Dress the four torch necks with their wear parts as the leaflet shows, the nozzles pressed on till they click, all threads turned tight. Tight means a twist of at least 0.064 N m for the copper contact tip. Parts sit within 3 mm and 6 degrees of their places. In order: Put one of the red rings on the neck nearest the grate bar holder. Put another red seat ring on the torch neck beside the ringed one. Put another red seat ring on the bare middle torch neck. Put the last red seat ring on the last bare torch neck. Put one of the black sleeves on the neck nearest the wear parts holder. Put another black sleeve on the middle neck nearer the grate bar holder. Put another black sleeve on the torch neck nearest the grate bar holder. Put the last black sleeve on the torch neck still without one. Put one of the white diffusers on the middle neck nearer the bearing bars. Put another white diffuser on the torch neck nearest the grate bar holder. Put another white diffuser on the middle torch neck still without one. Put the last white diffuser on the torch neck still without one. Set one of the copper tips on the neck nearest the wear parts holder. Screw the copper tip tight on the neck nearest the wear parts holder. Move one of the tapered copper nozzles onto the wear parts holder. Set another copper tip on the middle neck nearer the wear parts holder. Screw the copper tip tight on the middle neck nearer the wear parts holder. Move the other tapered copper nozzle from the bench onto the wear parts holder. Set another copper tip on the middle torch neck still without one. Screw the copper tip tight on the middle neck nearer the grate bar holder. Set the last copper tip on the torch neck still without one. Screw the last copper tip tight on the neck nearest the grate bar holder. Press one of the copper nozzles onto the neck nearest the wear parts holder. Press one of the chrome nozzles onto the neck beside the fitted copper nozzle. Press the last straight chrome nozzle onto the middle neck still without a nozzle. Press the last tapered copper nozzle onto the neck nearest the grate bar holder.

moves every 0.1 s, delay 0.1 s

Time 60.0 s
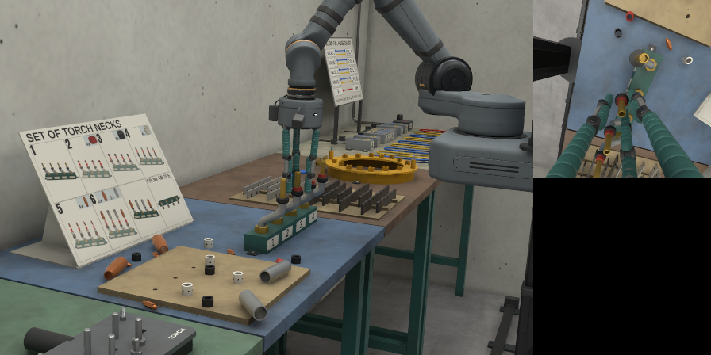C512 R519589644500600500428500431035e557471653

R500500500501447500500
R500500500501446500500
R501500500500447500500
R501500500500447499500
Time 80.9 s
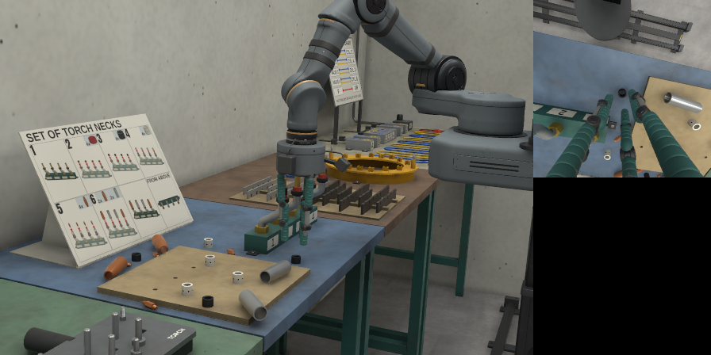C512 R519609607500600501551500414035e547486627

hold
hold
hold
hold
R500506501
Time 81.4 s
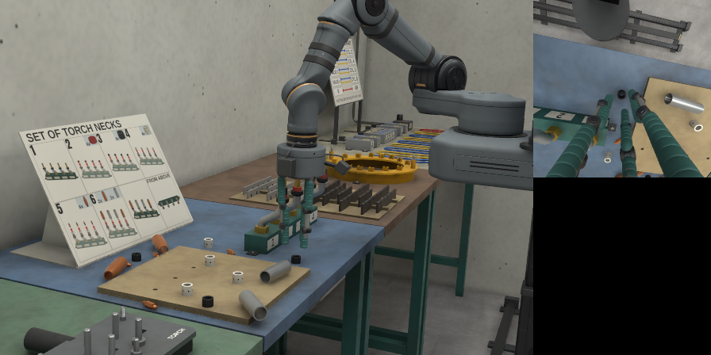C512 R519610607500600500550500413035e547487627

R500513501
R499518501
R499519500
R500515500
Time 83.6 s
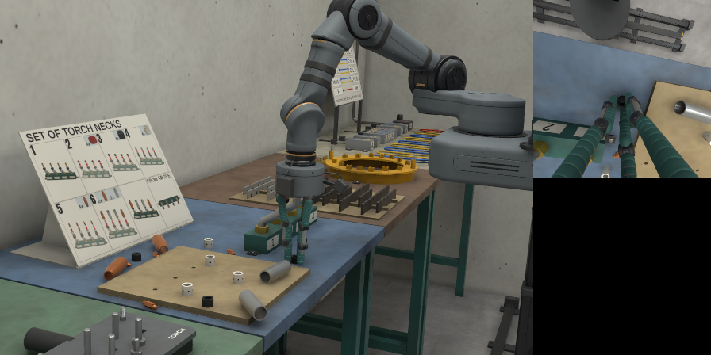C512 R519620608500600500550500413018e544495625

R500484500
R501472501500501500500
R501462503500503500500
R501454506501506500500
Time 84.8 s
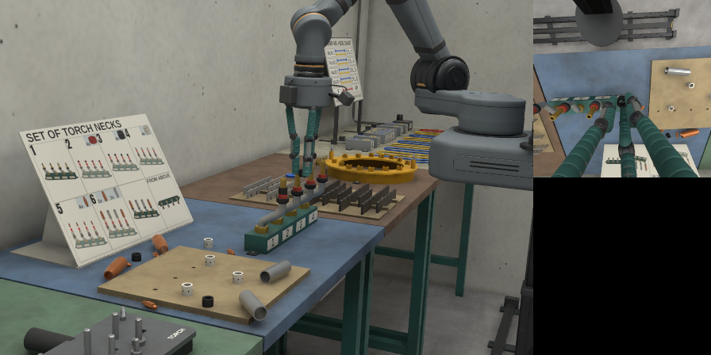C512 R522574625500600499527500404018e565465646

R507494552501509499500
R507498552501509499500
R506500550500509500500
R505502542500508500500
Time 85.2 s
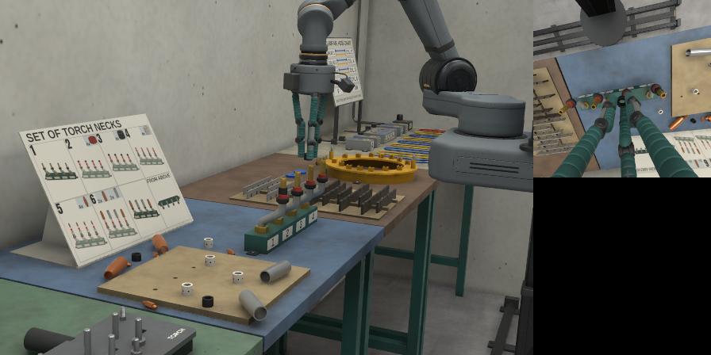C512 R525570647500600500513500401018e573463658

R504501534501506500500
R503500523501504500500
R502500513501502500500
R501500506
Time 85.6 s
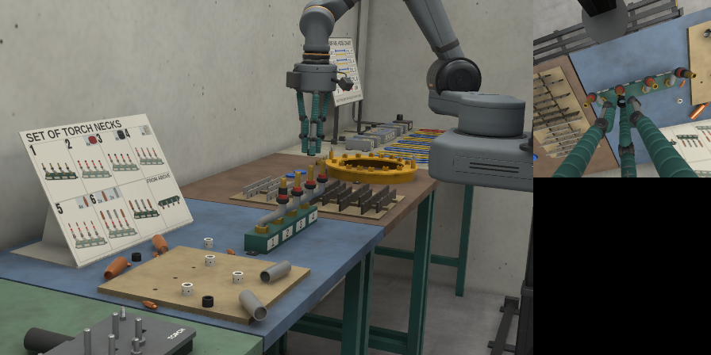C512 R527570662500600499504499400018e576463665

hold
hold
hold
hold
R500506499
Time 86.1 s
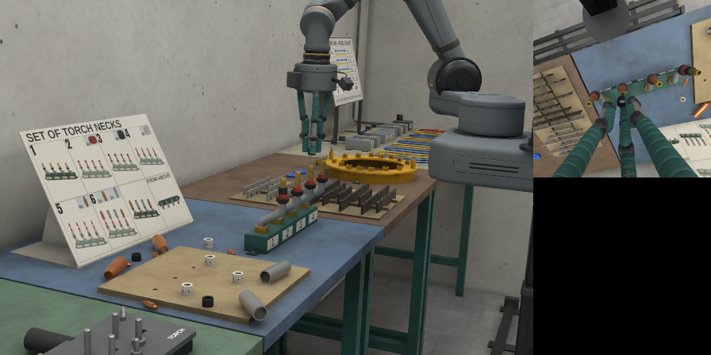C512 R528570664500600500503500400018e576463665

R500512499
R500515500
R499515500
R500514500
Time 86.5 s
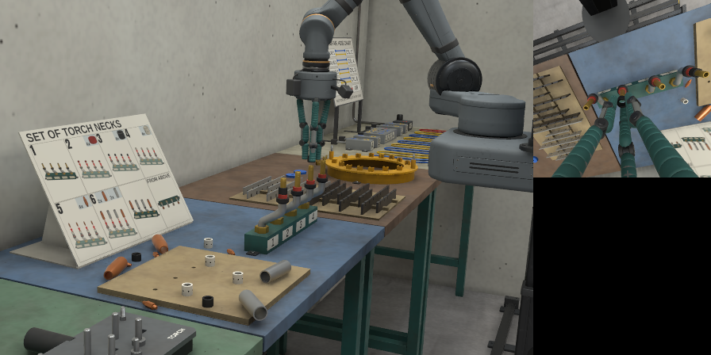C512 R528576664500600500503500400018e574464665

R500513500
R500516500
R500519500
R500516500
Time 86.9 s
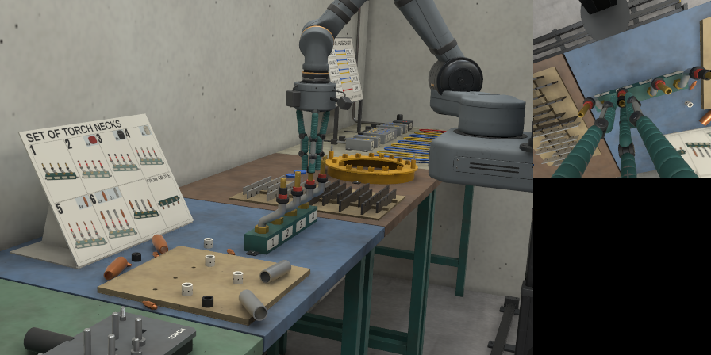C512 R528583664500600500503500400018e570466665

R500510500
R500505500
hold
hold
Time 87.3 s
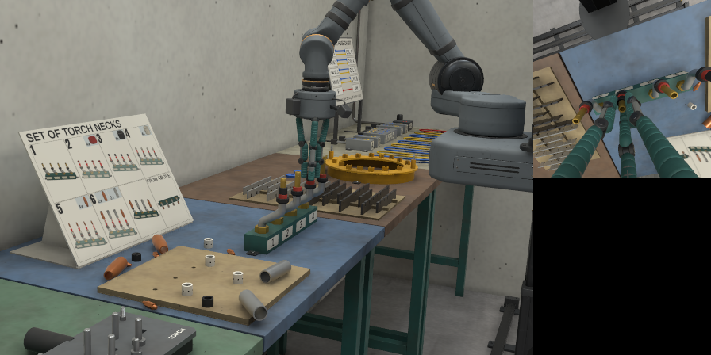C512 R528586664500600500503500400018e567468665

R500502500500500500517
hold
hold
hold
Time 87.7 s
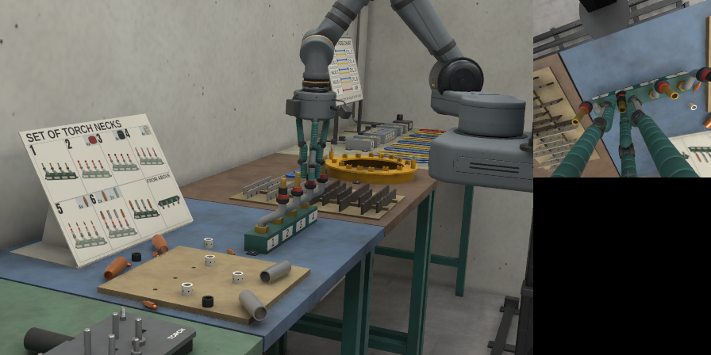C512 R528587664500600500504500400025e567469665

hold
hold
hold
hold
R500495500
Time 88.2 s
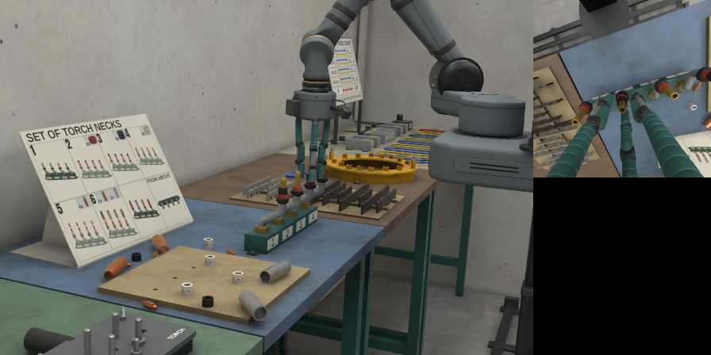C512 R528587664500600500503500400035e567469665

R500488500
R500479500
R500473500
R500474500500500499500
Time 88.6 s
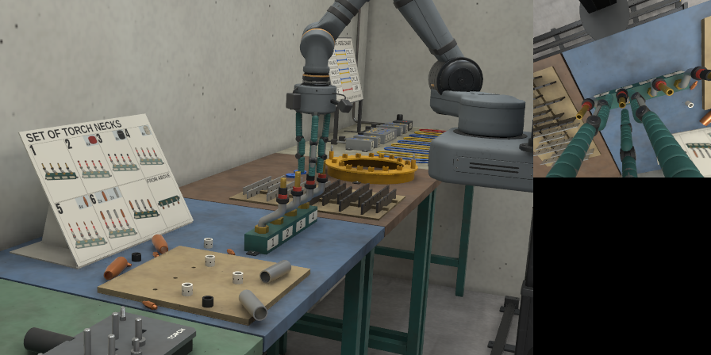C512 R528581664499600500503500400035e570466665

R500478500
R500484500
R500490500
hold
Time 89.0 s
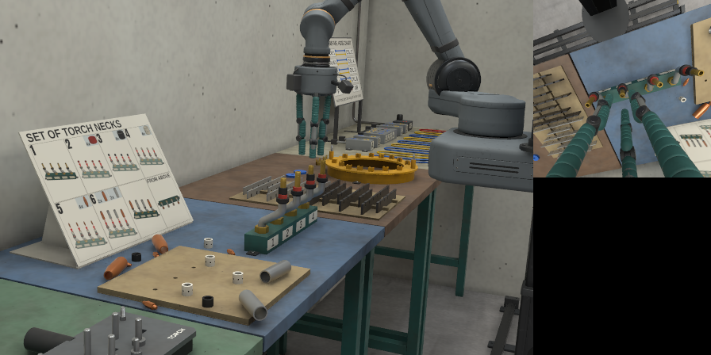C512 R528571664500600500503500400035e575463665

hold
hold
B500503500
B500512500
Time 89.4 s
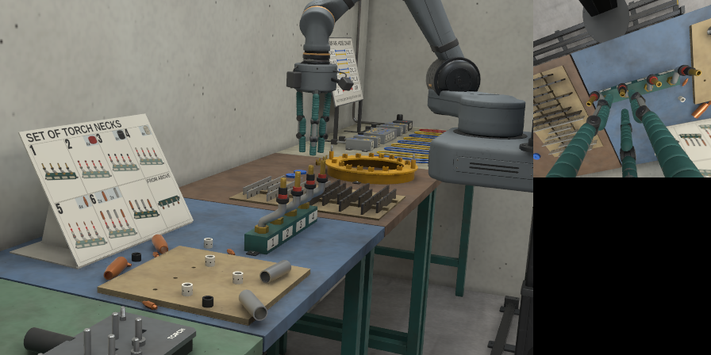C512 R528570664500600500503500400035e576462665

B500525500
B500538499
B500548499
B500556499
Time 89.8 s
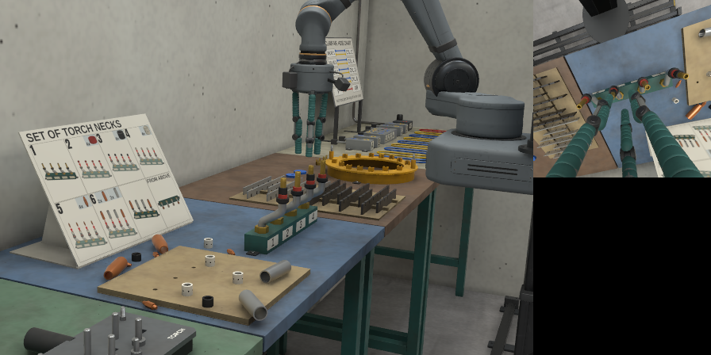C512 R524570655500600500503500400035e572462656

B500561499
B499563499
B499562499
B500558499
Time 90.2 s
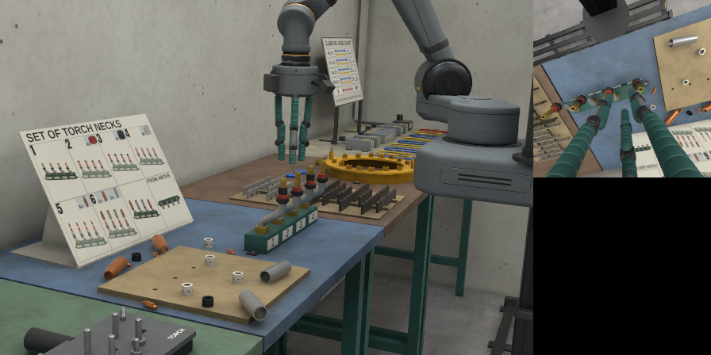C512 R513571631500600500503500400035e562462632

B500551499
B500543500
B500531500
B500519500
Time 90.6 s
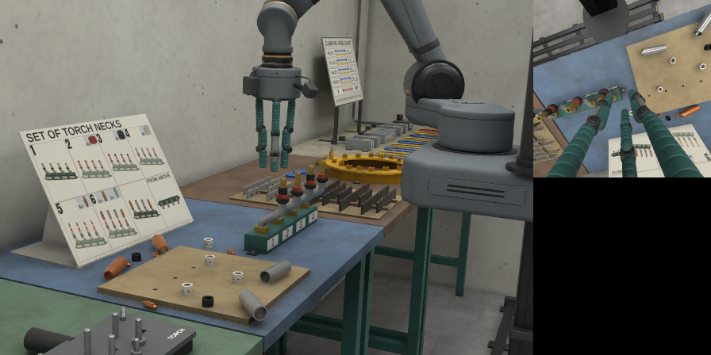C512 R504571610501600500503500400035e552462611

hold
hold
hold
hold
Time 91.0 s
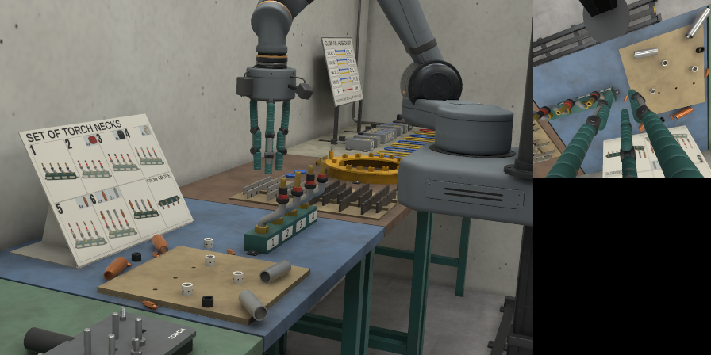C512 R502571606500600500503500400035e550462607

hold
hold
hold
R499500501
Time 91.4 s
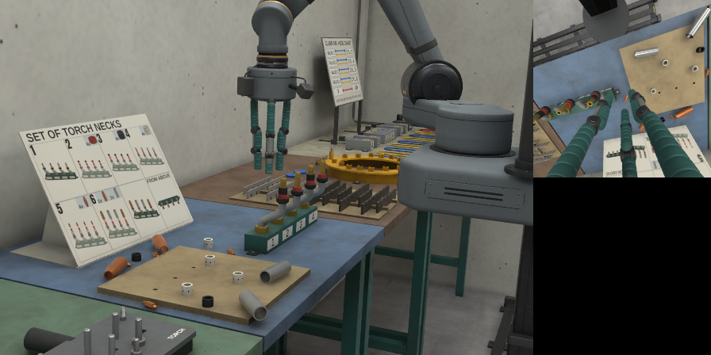C512 R502571606500600500503500400035e550462607

R493500499500502500500
R484500498500505500500
R469501498500508500500
R457503497500511501500
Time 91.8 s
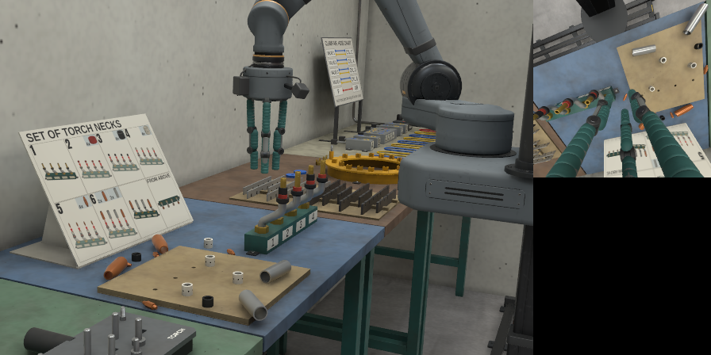C512 R499570606500600500499500400035e548463607

R450506496500513501500
R448510495501514501500
R449515495501514502500
R450520496500514502500
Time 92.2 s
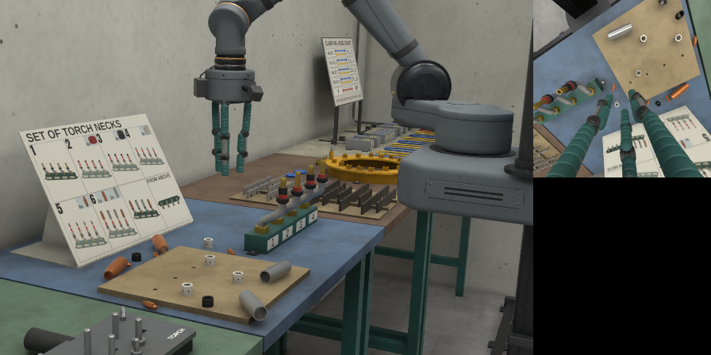C512 R479573605501600500481500402035e530471605

R452525496500514502500
R455530496501514503500
R458534496501514503500
R462537497500514503500
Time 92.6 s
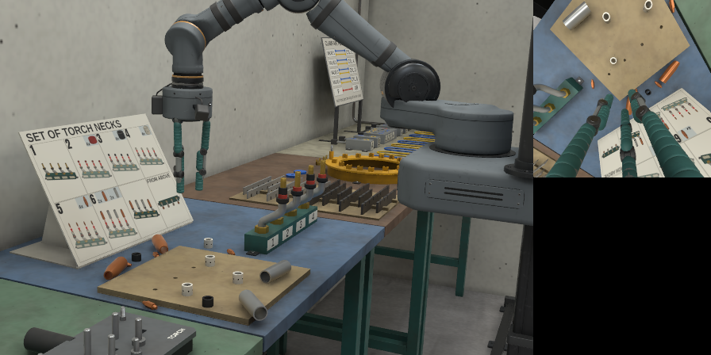C512 R458584603500600500460500408035e512484602

R465539498500514503500
R467539498500514502500
R472534498500512502500
R478528498500509503500
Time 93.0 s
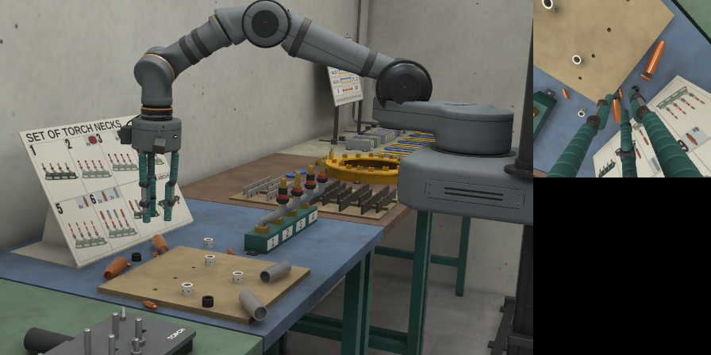C512 R443600602499600500442500419035e497502599

R485519499501506503500
R491511500501504502500
R495505501
hold
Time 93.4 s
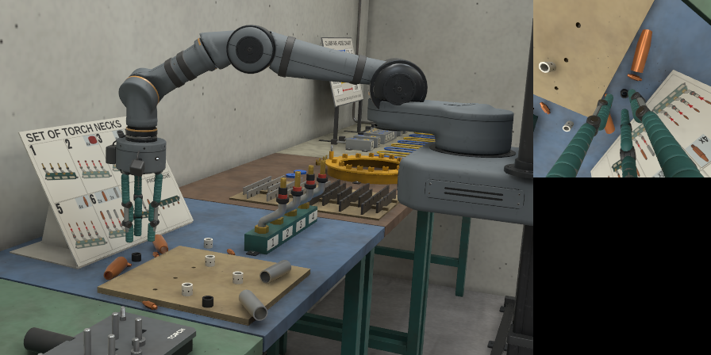C512 R436609602497600501433499426035e492512597

hold
hold
hold
hold
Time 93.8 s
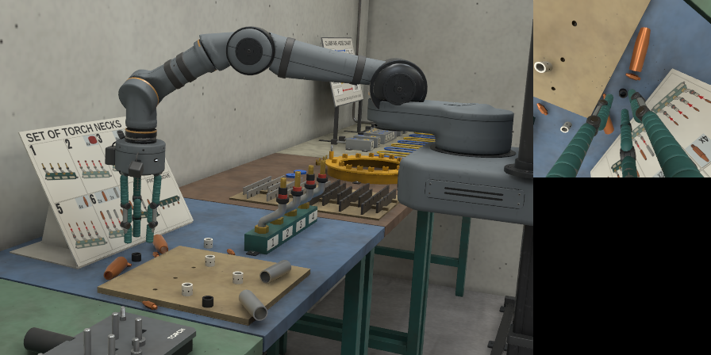C512 R435609602497600501433499426035e492512597

R499506499
R498513499
R498518499
R498520500
